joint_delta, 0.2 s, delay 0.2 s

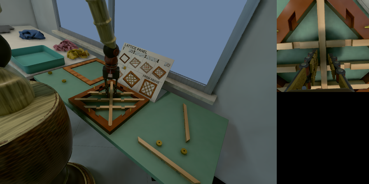R joints 11 15 43 102 0 20 -50, 477 -87 44, 0 0 -100, 63 -78 0, 29. Torso joints 246. Base. Camera -67 -546 567, 73 37 -57, 52 -85 12

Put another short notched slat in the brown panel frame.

R544472464496501567475503 B500500500
